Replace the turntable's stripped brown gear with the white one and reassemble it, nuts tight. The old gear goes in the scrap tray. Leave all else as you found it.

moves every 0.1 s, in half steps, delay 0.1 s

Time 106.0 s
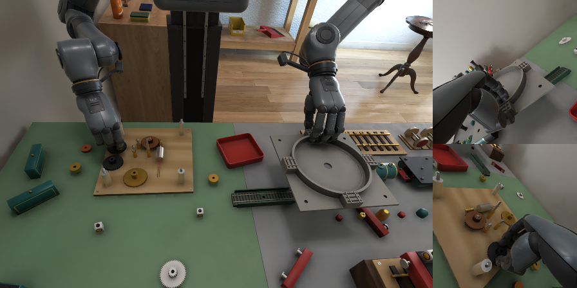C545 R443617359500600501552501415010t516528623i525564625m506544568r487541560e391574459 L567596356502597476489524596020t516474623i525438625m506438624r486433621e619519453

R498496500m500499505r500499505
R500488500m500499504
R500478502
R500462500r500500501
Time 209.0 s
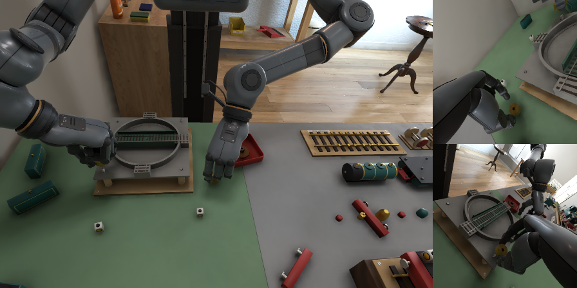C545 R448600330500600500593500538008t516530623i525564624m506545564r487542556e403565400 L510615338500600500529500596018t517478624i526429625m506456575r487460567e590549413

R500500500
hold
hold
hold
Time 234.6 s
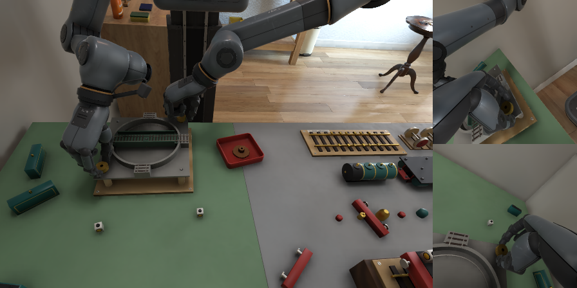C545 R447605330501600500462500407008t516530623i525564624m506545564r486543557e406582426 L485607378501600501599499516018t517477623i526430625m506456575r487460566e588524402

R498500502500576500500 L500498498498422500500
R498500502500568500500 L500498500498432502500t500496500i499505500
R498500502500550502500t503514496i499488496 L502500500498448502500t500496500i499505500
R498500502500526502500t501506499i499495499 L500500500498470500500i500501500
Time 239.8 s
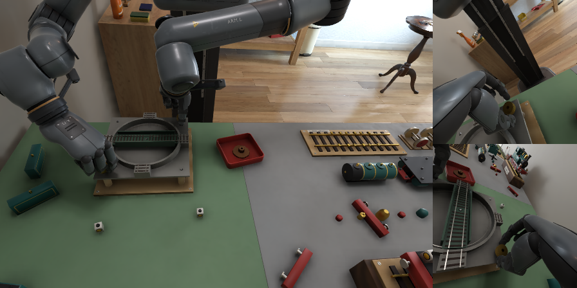C545 R447606329500600501583500444008t515529623i525563624m506545564r486543557e393571422 L484607378501600499539499408018t517478623i526430625m506457571r487460563e563530392

R498502504500608502500 L502502500500392500500
R500502504500596500500 L502500500498404502500
R500502504498582502500 L500500500498418502500e550460521
R500502504500576502500 L500500500498426502500e540484521
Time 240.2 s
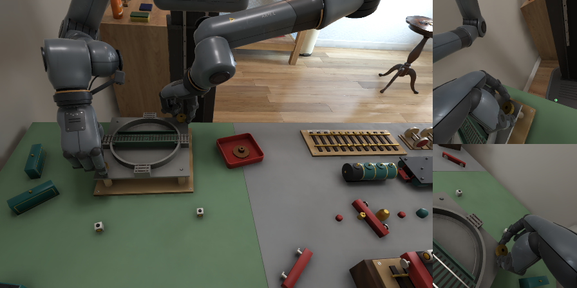C545 R447605330501600501520500402008t515530623i525563624m506545564r486543557e403582431 L484607377501600500592499462018t517477623i526430625m506456575r487460566e581525398

R500502502500574502500 L500500502498428502500e542530533
R500502504500572502500 L500500504500428502500
R500500504500572504500 L502498502498428502500t500498500i500503500
R500502502502576502500 L502500500498424500500t500495500i499506500
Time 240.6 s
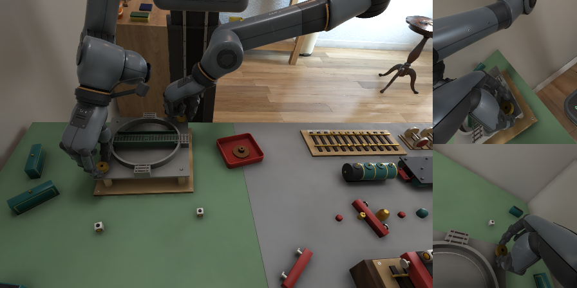C545 R447605330501600500465500406008t516530623i525564624m506545564r486543557e416587431 L484607378501600501599499515018t517477623i526430625m506456575r487460566e589529404

R500502504502580502500e559502460 L502500498498420500500
R500500504500568502500e533494458 L500500498498430502500t500496500i499506500
R500500502500548502500t504510497i499488496 L500500498496450500500t500496500i500502500
R498500500500524500500t501504499i499495499 L500500500498472500500t501499500i500503499
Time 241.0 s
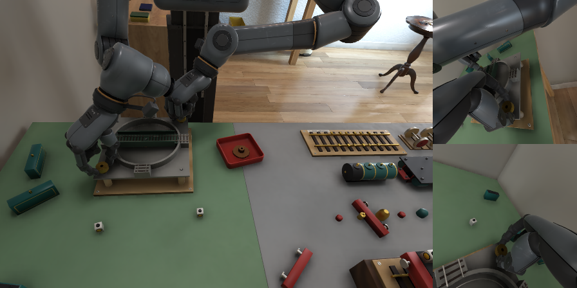C545 R447605331501600500421500438008t516530623i525564624m506545564r486543557e428587423 L485607378500600501577500564011t517473623i525435625m506456575r487460566e591547413

R498500500500502500500t499500500i500501500 L500500502500492500500t501493498i499508497m500500499r500500499
R500500500500482500500t499500500i500502500 L498500502500514498500t502487496i499514495m500500497r500500497
R498502500502466500500t500499500i500502500 L498500500500534498500
R498502500502444500500t500498500i500502500 L498500500500556500500t501493499i499509498m500500497r500500497
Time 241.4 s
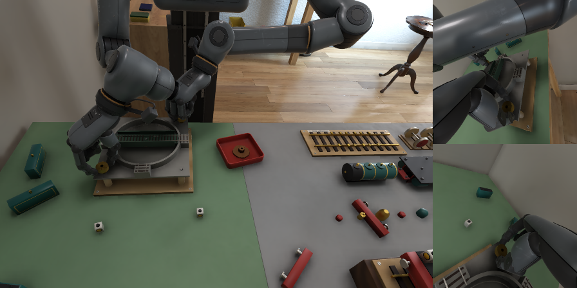C545 R447605331500600500418500443011t516528623i525565625m506545564r486543557e429587422 L484607378500600500572500570009t516472623i525437625m506456574r487460565e590550414

R500500498500426500500t500497500i500503500e428494531 L498500502500574500500m500500497r500500497
R500500498500422500500 L496500502500580500500t502492498i499509497m500500497r500500497
R500500498500426498500t500497500m500499503r500499502 L496500502502576500500t503490497i499511496m500500497r500500497
R500498498500428498500t501498500i500501500m500500506r500499505 L498500502502572500500t503487497i499512496m500500497r500500497
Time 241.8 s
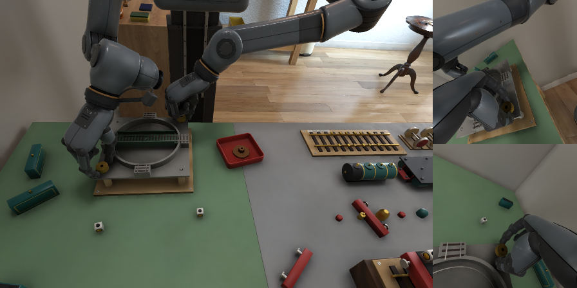C545 R447606331499600501454500411015t515525623i525568625m506545564r486543557e416586428 L484607378500600499596500527009t516472623i525438625m506456570r487460561e591534407

R500498498500430498500t501498500i500501500m500500506r500499505 L498500502502572498500t503484496i499513496m500500497e457442461
R500498498500430498500m500500506r500499506 L498500502502572498500m500500497r500499498e464506478
R500498498500428498500i500501500m500500505r500499505 L498500504502574500500i499513495m500500497
R502498498500418498500m500500504r500499504 L498500504502584500500m500499498r500499499
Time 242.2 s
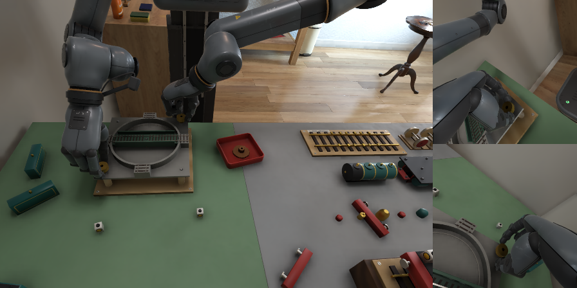C545 R446606330499600501505501400017t516523623i526569625m506544570r487541562e404581431 L484607377501600499597499475009t516473623i525438625m506456566r487460558e583523399

R502498496500402496500m500500503 L498500504502600500500
R500498496500394496500r500500501 L498498504502610500500m500499499r500499499
R500496496500392498500r500500501 L498498504502612498500
R502496496500390498500e489452425 L498498504502614498500e398502475
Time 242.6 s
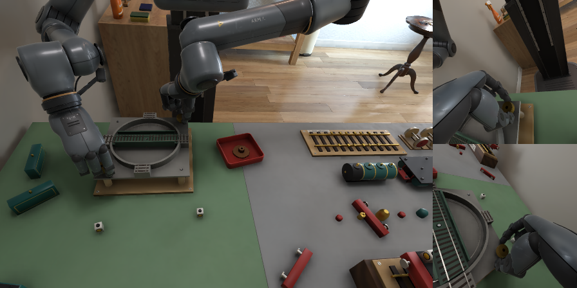C545 R447606330499600500568501427018t516523623i526570625m506544575r487540566e390570425 L484607378499600499558500419009t516473623i525438624m506455564r487459557e570530394

R504496498500390498500 L498498504502612498500e398488479
R506496500502398496500t501504500i500496500 L498498504500604498500e413482486
R504496502502410498500 L498498504500594498500
R502496502500428498500t500504500i499496500 L498498504500576498500
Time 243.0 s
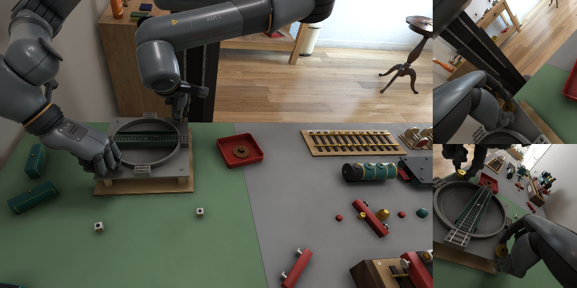C545 R448606329500600500600500498017t517523623i526569625m506544575r487540567e391562409 L484607378499600500482500402009t517472623i525438625m506455563r487458557e550528390

R502496502500446500500t500503500i500496500 L498498504500554498500t501487496i499513496r500499500e464490499
R502498502500468500500t500503500i500496500 L498498504500530498500t500494499i499506499
Rt500498500i500496500 L498500504500508498500t500501500i500500499r500501500
R500500502500510500500t500501500i500498500 L498498504498486498500i500499500r500501500
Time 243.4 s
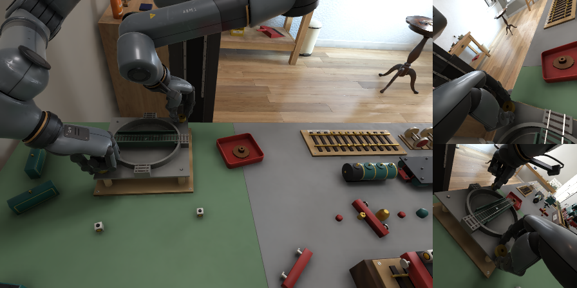C545 R449606330500600500592500539011t517527623i525565625m506544575r487540567e396558399 L484607378500600501443500418010t517472623i525437625m506455563r486457557e543526389

R498500500502530500500t501508498i500493498m500500498r500500498 L498498502498470500500t500502500i500499500
R496500500502552500500t501513497i499490496m500500497r500500497 L500500500500450500500t500502500i500498500
R498500498500570500500t501508499i499494498 L500502500500430500500t500504500i500497500e544510503
R498500498498588502500t502506499m500500497r500500497 L500500498500410500500t500504500i500495500m500501505r500501504
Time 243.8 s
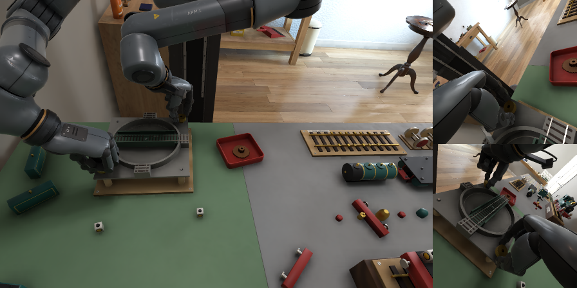C545 R448606330500600501598499519009t516528623i525563625m506544573r487540565e393560404 L484607378500600500462500407013t517475624i525435625m506455563r487458557e546528389

R496500500500602502500t502505499m500500497r500500497e472528580 L502500498500398500500m500502507r500501505e581504508
R496500500500608500500t502507498i500492497m500500497 L504500498500392500500t500501500m500502507r500501505
R498500502500610500500t501508498i499490497m500500497r500500497e505544574 L502500500500390502500m500500506r500500506e598492521
R498500502498610500500t502510497i499488496m500500497 L502500500500390502500m500499505r500500505
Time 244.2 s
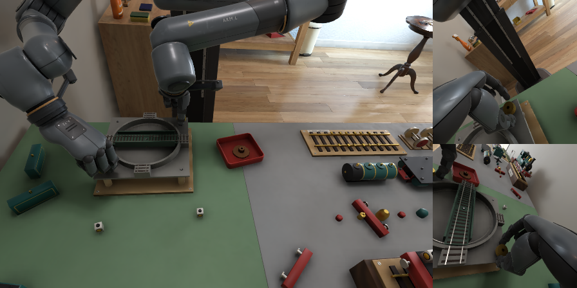C545 R448606330500600501586501449009t516528623i525564625m506544570r487540562e388565419 L484607378501600500533499406018t517478624i526430625m506457570r487459561e561529391

R498500502498610500500t502511497i499487496m500500497r500500497 L502502500500390500500e588474530
R498500502498596500500t503513496i499486495m500500497r500501498 L502502500500402500500m500500502
R498500502500580502500m500500497r500501498 L502500500498420502500e543446515
R498500502500570502500t503513497 L500500500498432502500
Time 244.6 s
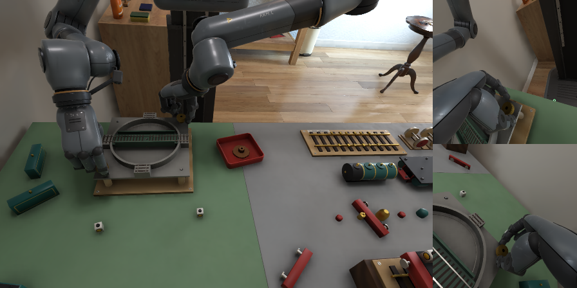C545 R447606330501600500525500403008t516529623i525563624m506544566r487541558e396577430 L484607378501600500590499457019t517478624i526430625m506456575r487459566e579524397

R498500502500564502500t503511498i499487496m500501498r500501499 L500500500498436502500e525476514
R498500502500562502500t503506499i500492498r500501499 L500500504500438502500e538528525
R498500502500562502500t503505499i500494498r500501499 L500500504500440502500e547580541
R498500504500562502500t502505499 L502500500498438500500t500499500i500502500
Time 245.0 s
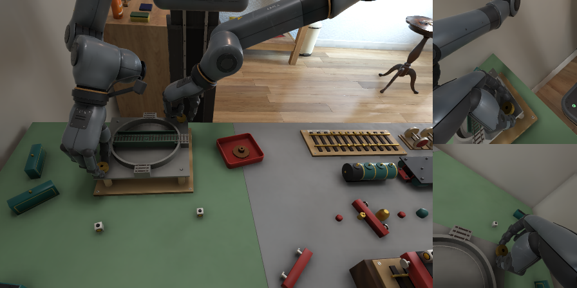C545 R447605330501600500476500403009t516529623i525564625m506545563r487542557e408583429 L484607378500600500600500504018t517478624i526430625m506456575r487459566e585519400

R498502504502568502500t502504499m500500501 L502500498498430500500t500495500i500506500
R498500502502576502500t501505499 L502500498498422500500
R500500502500568502500t501506499i499491498 L502498498498430500500t500495500i500506500
R502500502500552502500t502508498i499490498 L502498498498446500500t500496500i500506500
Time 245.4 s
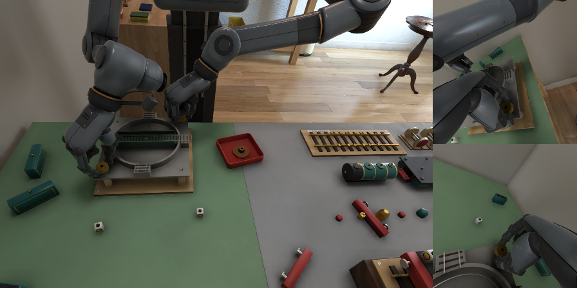C545 R447605331501600500431501428010t517528623i525564624m506545564r486542556e421586424 L484607378500600501585499552013t517475624i525435625m506456575r487459566e591540410

R500500502500532500500t502509498i499490497m500500499 L500500500498468500500t500496500i500501500
R500500502t502505499i499494498 L500502500498486500500t500497499i499505498
Lt501492498i499509497m500500497r500500498
Rt502506499i499493498 Lt502487496i499514495r500500497
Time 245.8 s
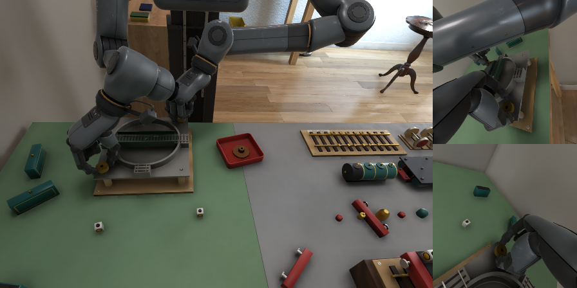C545 R447605331501600500414501448009t516528623i525563625m506545563r486542556e429586421 L484607378500600500569500573010t516473624i525436625m506456575r487459566e590549413

R500500500 Lm500500497
R500500500500498500500t501503499i500497499 Lt502486496i499515495m500500497r500500497
R500500500500494500500t500499500i500501500 Lt503485496i499516494m500500497r500500497
R500500500500482500500 Lm500500497
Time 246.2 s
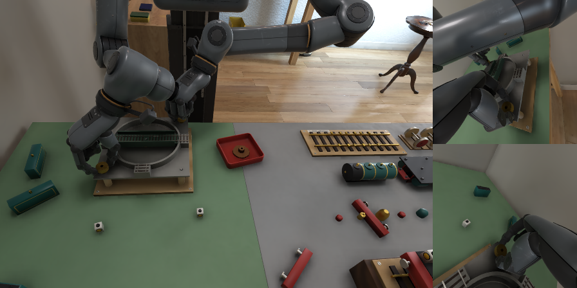C545 R447605331501600500415501448010t517528623i525564625m506545563r486542556e428586421 L484607378500600500569500573008t516472623i525438625m506456571r487459563e590549414

R500500500500468500500t500498500i500502500 Lm500500497r500500497
R500500498500448500500t500498500i500502500e447498522 Lm500500497
R500500498500428500500t500496500i500503500
R500500498500410500500t500497500i500503500 Lm500500497r500499498
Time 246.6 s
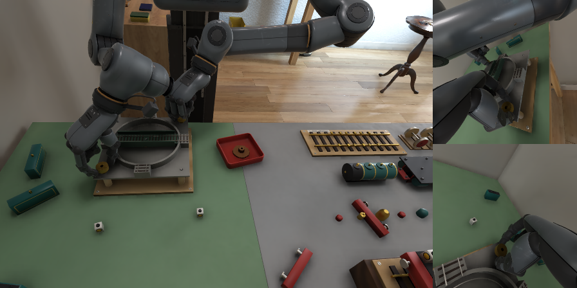C545 R447606331500600500430500429013t516526623i525566625m506545563r486542556e422586424 L484607378500600500569500573008t516472623i525438625m506456567r487459560e590549413

R500500496500396498500t500501500i500499500m500499509r500498508
R500498496500396498500t500505500i499496500m500499512r500498510e409464522
R502498498500406498500 Lm500499498r500499499
R502498498500426498500t500504500i499496500r500500504
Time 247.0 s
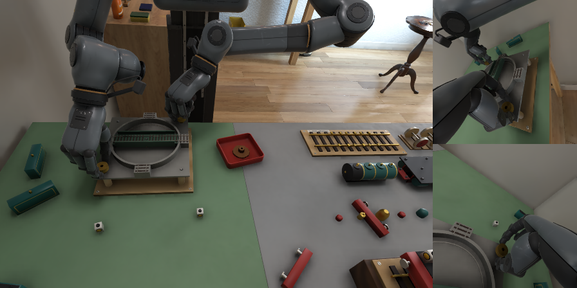C545 R447606330499600501494501400013t516525623i525567625m506544570r487540563e404581430 L484607378500600500569500573008t516472623i525438625m506456565r487458558e590549413

R502498498500448498500t500504500i500501500
R502498498500470498500t500499500i500498499
R500498498500488498500t501505499i500492498m500500499r500500499
R500498498500510498500t501511497i499487496m500500497r500500497
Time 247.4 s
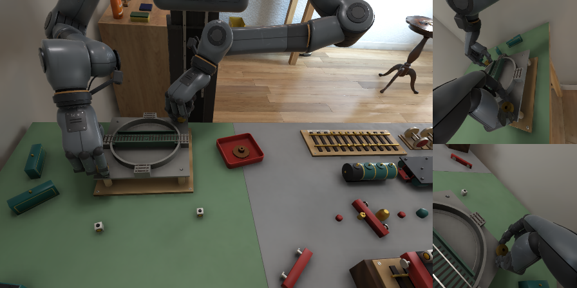C545 R447606330500600500535500406011t517528624i525566625m506544575r487540567e395575429 L484607378500600500569500573008t516472623i525438625m506455563r486458557e590549413

R500500500500530500500t501513496i499487496
R498500502500552500500t501514496i499487496m500500497r500500497
R498500502500574502500m500500497r500500497
R498500502500592502500t503513497m500500497r500500497
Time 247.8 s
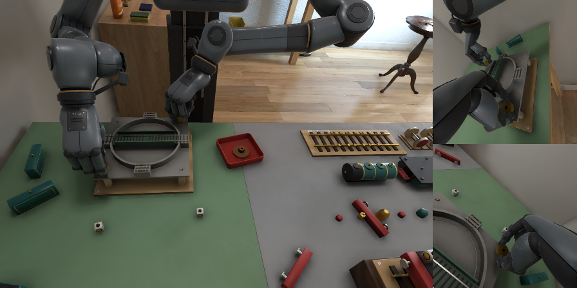C545 R447606330501600500516500401008t515530623i525564624m506544572r487540564e399579430 L484607378500600500569500573008t516472623i525438625m506455563r486458557e590549414

R496500502500606502500i499486496m500500497r500500497
R496500502500606502500m500500497r500500497e588524466
R498498504500596502500t504514496i499485495m500500497
R502498504500576502500m500500497r500501498
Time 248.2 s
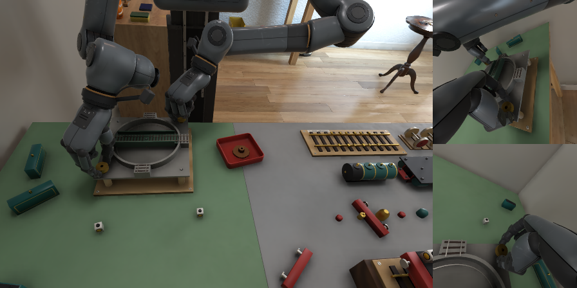C545 R447606331501600500445501417008t514530623i525563625m506544568r487540560e417586426 L484607378500600500569500573008t516472623i525438625m506455563r486458557e590549413

R504498502500554502500
R504498500500530502500t507513496m500500497r500501498
R504498498500512500500
R504498498500502500500
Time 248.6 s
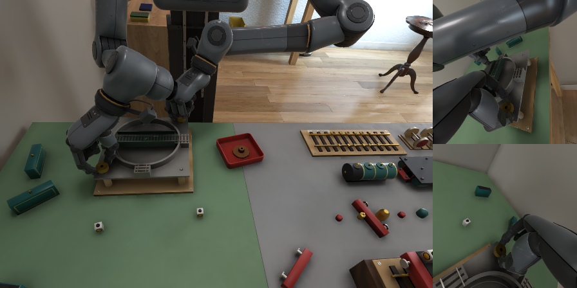C545 R446606332500600500415500447006t513531623i525563625m506544565r487541558e428586421 L484607378500600500569500573008t516472623i525438625m506455563r486458557e590549413

R504498498
R502500500500500500500
hold
Rm500501500r500501500
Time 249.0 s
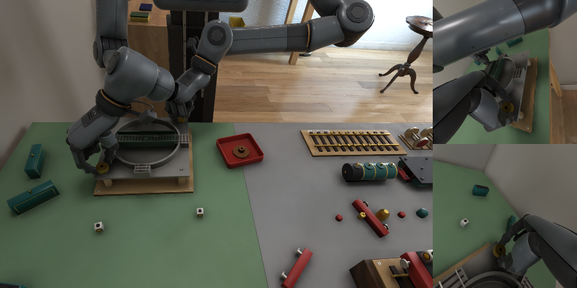C545 R446606332500600500414500449005t514531622i525562624m506544563r487542557e429586421 L484607378500600500569500573008t516472623i525438625m506455563r486458557e590549413

hold
hold
R506498494500494498500t503506499i499493498
R507498491500488498500t500499500i500499500m500499500r500499500 L502500498500502500500
R507498491500476498500i500501500 L502500498500516500500
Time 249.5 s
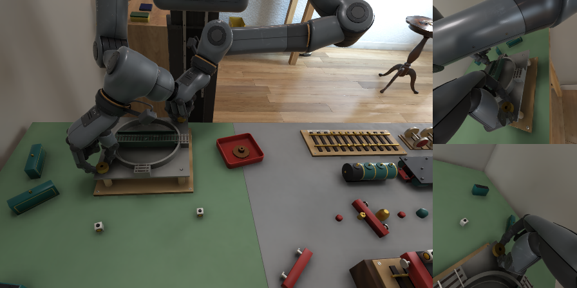C545 R446606332500600501414500448007t514531623i525563625m506545563r486543557e428587421 L484607378500600500569500573008t516472623i525439625m506455563r486458557e590549413

R508498493500460498500t501499500i500501500 L502500498500536500500
R504500496500440500500t501499500i500501500 L502500500502558500500
R500502498500426500500t501498500i500501500 L500500500502576498500
R498500498500426498500t502495500i500504499m500500504r500499504e428488531 L498500500502576498500e484396449
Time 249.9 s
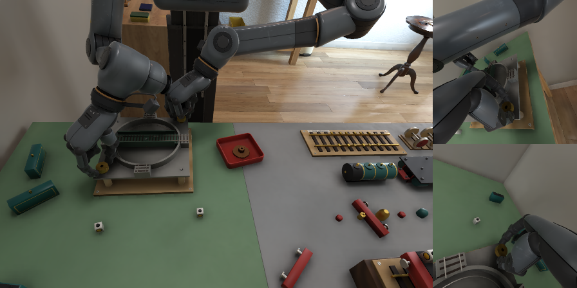C545 R447605331500600501437500422010t514528623i525566625m506544563r487542557e422586424 L484607378500600500588500547008t517471623i525438625m506455563r486458557e592542411

R498500498500434498500t502495500i500505499m500500506r500499505 L498500500502568500500
R500500498500438498500t502496501m500500506r500499505 L498500500502564502500
R500500498500438498500i500501501m500500506r500499506 L498500500500564500500
R498500498500438498500m500500505r500500505 L498500500500564500500e462490477
